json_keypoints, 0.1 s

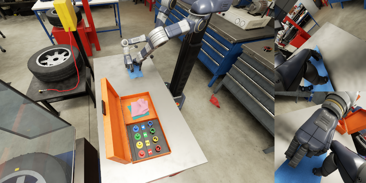R 484 3 18, -5 1 -100, -1 100 1, 66, tips 15 6 125, 24 87 126, 6 88 125, -10 40 66, -22 39 60. L 407 3 19, 4 -2 -100, 0 100 -2, 66, tips 15 -6 124, 24 -87 126, 6 -88 125, -10 -40 66, -21 -39 60. Base. Camera 660 937 817, -15 -62 -77, -97 25 -1
{"right": {"points": [489.9, 1.4, 137.9, 484.8, -40.1, 17.4, 484.0, 46.0, 18.6], "thumb": [14.9, 6.4, 124.5], "index": [23.8, 87.4, 125.8], "middle": [6.4, 87.6, 125.5], "ring": [-9.7, 40.5, 65.6], "little": [-21.7, 39.4, 59.6]}, "left": {"points": [402.0, 4.7, 138.5, 407.2, 45.9, 17.9, 407.4, -40.3, 19.3], "thumb": [15.0, -6.3, 124.5], "index": [24.0, -87.3, 125.6], "middle": [6.4, -87.7, 125.2], "ring": [-10.3, -40.4, 65.6], "little": [-21.2, -39.3, 59.5]}, "base": [0.0, 0.0, 0.000]}

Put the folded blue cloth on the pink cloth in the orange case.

{"right": {"points": [490.4, 1.6, 134.1, 485.3, -40.1, 13.6, 484.6, 46.4, 14.8], "index": [23.8, 87.0, 125.8], "middle": [6.3, 87.8, 125.5], "ring": [-9.7, 40.5, 65.7], "little": [-21.6, 39.4, 59.7]}, "left": {"points": [403.4, 5.3, 136.3, 408.6, 46.6, 15.8, 408.9, -40.0, 17.2], "thumb": [15.0, -5.8, 124.5], "index": [24.0, -87.5, 125.6], "middle": [6.3, -87.9, 125.2], "ring": [-10.4, -40.3, 65.6], "little": [-21.5, -39.5, 59.7]}}
